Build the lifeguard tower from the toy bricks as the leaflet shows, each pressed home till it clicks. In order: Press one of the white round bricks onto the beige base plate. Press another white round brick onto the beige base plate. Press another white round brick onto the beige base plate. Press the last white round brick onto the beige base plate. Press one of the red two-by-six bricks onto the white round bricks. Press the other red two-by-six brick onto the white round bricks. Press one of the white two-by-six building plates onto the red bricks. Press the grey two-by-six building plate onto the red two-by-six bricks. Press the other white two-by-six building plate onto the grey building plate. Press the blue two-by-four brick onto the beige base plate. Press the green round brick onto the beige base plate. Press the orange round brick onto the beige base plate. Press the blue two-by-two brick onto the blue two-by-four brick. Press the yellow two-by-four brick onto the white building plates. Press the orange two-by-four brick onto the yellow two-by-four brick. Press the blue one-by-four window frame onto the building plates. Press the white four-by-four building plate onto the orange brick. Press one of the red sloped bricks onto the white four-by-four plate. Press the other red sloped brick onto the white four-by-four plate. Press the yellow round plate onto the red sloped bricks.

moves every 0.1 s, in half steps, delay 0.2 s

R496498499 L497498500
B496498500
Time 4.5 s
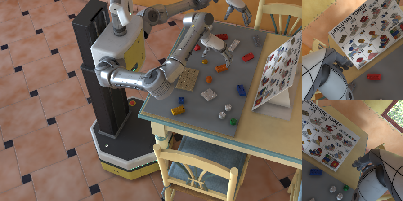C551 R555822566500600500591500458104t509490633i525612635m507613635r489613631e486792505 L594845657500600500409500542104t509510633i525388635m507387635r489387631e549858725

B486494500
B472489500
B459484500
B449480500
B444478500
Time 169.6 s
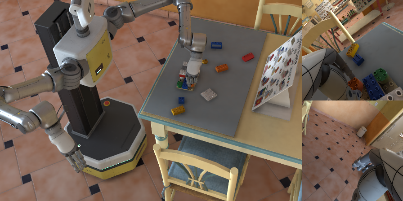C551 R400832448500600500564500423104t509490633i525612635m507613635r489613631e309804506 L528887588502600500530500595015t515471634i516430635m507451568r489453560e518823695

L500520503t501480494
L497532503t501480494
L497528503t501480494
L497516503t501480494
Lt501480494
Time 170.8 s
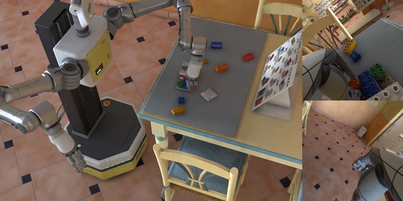C551 R400832448500600500564500423104t509490633i525612635m507613635r489613631e309804506 L528893588502600500530500595014t515471634i517430635m507451568r489453560e519826695

L499514501t503467488
L499518501t504467488
L500518503t504467487
Lt504467487
Lt504467487
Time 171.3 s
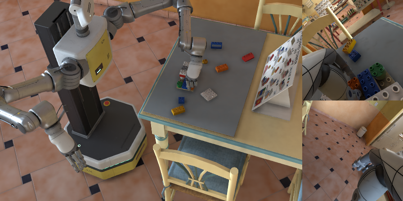C551 R399832448500600500564500423104t509490633i525612635m507613635r489613631e310804506 L528894588502600499530500595014t515471634i518430635m507451568r489453560e519827695

Lt504467487
Lt504467488
L500512503t504469489i504530488
L500506503t503472491i503527490
L500498503t502479494i502520493
L500496503t501493499i502507499
Lt500500499i501500500e500494497
Lt500500499i501499500
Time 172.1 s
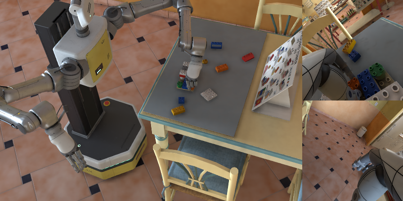C551 R400832448500600500564500423104t509490633i525612635m507613635r489613631e310804506 L528894587502600500531500595015t515471634i516430635m507451568r489453560e519827695

hold
Lt500501500i501500500
Lt500502500i501498500
Lt500503500i501496500
L499496501
L499486501i500498500m500501504r500502503
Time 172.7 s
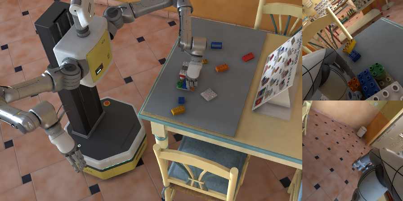C551 R400832448500600500564500423104t509490633i525612635m507613635r489613631e309805506 L528894588501600500530500595019t515474633i518427635m507451568r489453560e519826695

L500472503t500500501i499500500m500501506r500503507
L500448503i498500500m499500506r500503507
L500434503m499500506r500501506
L497450503t500499500m500501506r500500504
Lm500500502r500500503
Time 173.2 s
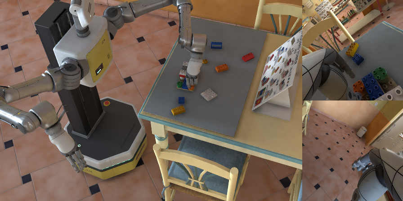C551 R400832448500600500564500423104t509490633i525612635m507613635r489613631e309805506 L528886588502600499530500595022t514476634i517424635m507452574r489456567e518824695

Lm500500502r500500502
Lm500500502
Lm500500502
Lm500500502
L497494500500494500500t500503500i500496500m500500501e499488496
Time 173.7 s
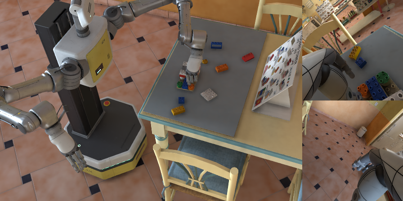C551 R400832448500600500564500423104t509490633i525612635m507613635r489613631e309805506 L528882588502600500530500595021t514475634i516424635m507453579r489456571e518821696

L494484494500480500500t499504500i500495500
L492480489500468500500
L487488487499462501500
L487496487497462500500
L489500486499462499500
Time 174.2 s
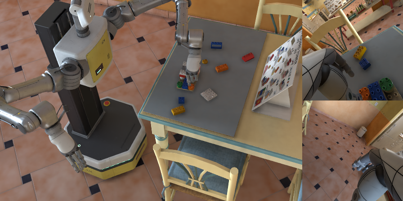C551 R400832448500600500564500423104t509490633i525612635m507613635r489613631e309805506 L527879586501600500515500599027t514479634i516419636m507453580r489456571e517817696

L489500486499460499500
L489502486499460499500
L487504487497460500500
L487504487499462501500
L489504486500462500500
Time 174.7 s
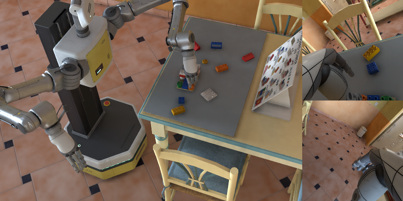C551 R400832448500600500564500423104t509490633i525612635m507613635r489613631e310805506 L524880581502600500480500598027t514479634i516419636m507453580r489456571e517816695

L489504486500460500500
L487504484499460499500
L487502487499462499500
L487502487500462500500e507502456
L489502486500460500500e507498453
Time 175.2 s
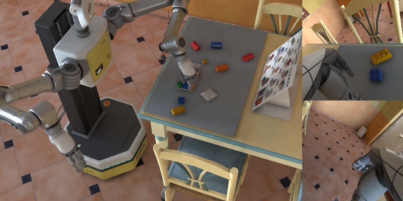C551 R400832448500600500564500423104t509490633i525612635m507613635r489613631e310805506 L521881577501600500447501585027t514479634i516419636m507453580r489456571e519820689

L489504486500460500500
L489504486500462500500
L489504486500462500500
L487502487500462500500
L487502487500462500500
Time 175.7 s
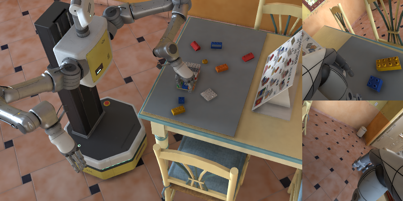C551 R400832448500600500564500423104t509490633i525612635m507613635r489613631e309804506 L518882573500600500421500561027t514479634i516419636m507453580r489456571e521820677

L489502486500460500500
L489504486501460499500e495492435
L487502484501462499500
L487502484500462500500
L489502486500460500500
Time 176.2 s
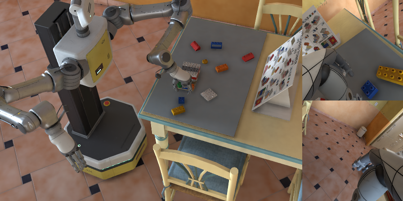C551 R400832448500600500564500423104t509490633i525612635m507613635r489613631e309804506 L516883569501600500405501530027t514479634i516419636m507453580r489456571e521821663

L492502491500470500500
L494500497500486500500
hold
hold
hold
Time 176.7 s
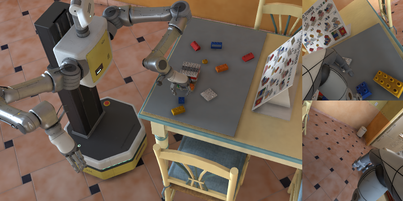C551 R400832448500600500564500423104t509490633i525612635m507613635r489613631e309805506 L514884566500600499400500506027t514479634i516419636m507453580r489456571e519821651

L499526501
L500552503503500500500
L500554503
L499536504
L499520504e501510499
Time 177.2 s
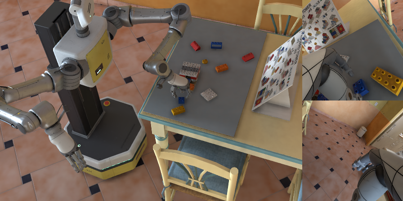C551 R400832448500600500564500423104t509490633i525612635m507613635r489613631e309805506 L514891566500600501400500506027t514479634i516419636m507453580r489456571e519824650

L499512504e500504497
L499504501
hold
hold
Lt501495500i500504500
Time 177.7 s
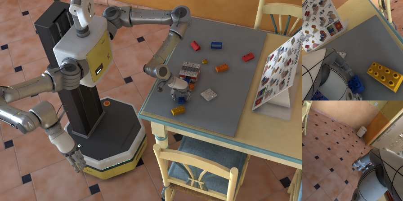C551 R400832448500600500564500423104t509490633i525612635m507613635r489613631e309804506 L514895566500600501400500506027t514479634i516419636m507453580r489456571e520827650

Lt501494500i500505500
Li500505500
Lt501496500i500505500
Lt501496500i500505500
Li500505500
Lt501496500i500506500
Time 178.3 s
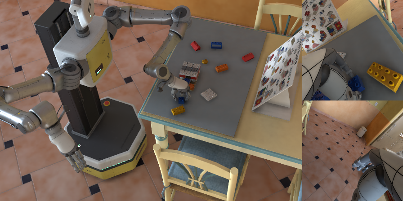C551 R400832448500600500564500423104t509490633i525612635m507613635r489613631e309804506 L514895566500600501400500506019t515473634i517424636m507453580r489456571e520827650

Lt500496499i500506499
Lt501487497i502514496m500500497r500500498
Lt502479494i503521493r500500497
L500494503t502477493i503521493m500500496r500500497
L500486503t502475492i503522492m500500497r500500497
L499476501t502476493i503522493m500500497r500500497
